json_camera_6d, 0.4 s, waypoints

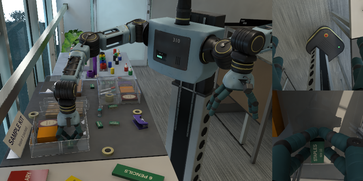R -264 197 1045, -4 90 42, 97 -7 23, 0, tips 19 -5 130, 19 8 130, -19 17 131, -19 -19 131. L 298 63 810, -4 91 42, -100 -7 5, 112, tips 19 66 131, 19 -66 131, -19 -66 131, -19 66 131. Base. Camera 1451, 4 -91 -42
{"right": {"position": [-0.264, 0.197, 1.045], "rotation": [-0.237, -0.421, 0.875, 0.971, -0.066, 0.231], "gripper": 0.000, "thumb": [0.019, -0.005, 0.130], "index": [0.019, 0.008, 0.130], "middle": [-0.019, 0.017, 0.131], "ring": [-0.019, -0.019, 0.131]}, "left": {"position": [0.298, 0.063, 0.810], "rotation": [-0.077, 0.419, -0.905, -0.996, -0.069, 0.053], "gripper": 0.112, "thumb": [0.019, 0.066, 0.131], "index": [0.019, -0.066, 0.131], "middle": [-0.019, -0.066, 0.131], "ring": [-0.019, 0.066, 0.131]}, "base": [0.000, 0.000, 0.000]}

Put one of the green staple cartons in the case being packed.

{"right": {"position": [-0.264, 0.197, 1.045], "rotation": [-0.238, -0.421, 0.875, 0.971, -0.067, 0.231], "gripper": 0.028, "thumb": [0.019, -0.022, 0.131], "index": [0.019, 0.023, 0.131], "middle": [-0.019, 0.022, 0.131], "ring": [-0.019, -0.022, 0.131]}, "left": {"position": [0.298, 0.063, 0.810], "rotation": [-0.077, 0.419, -0.905, -0.996, -0.070, 0.053], "gripper": 0.112, "thumb": [0.019, 0.066, 0.131], "index": [0.019, -0.066, 0.131], "middle": [-0.019, -0.066, 0.131], "ring": [-0.019, 0.066, 0.131]}, "base": [0.000, 0.000, 0.000]}
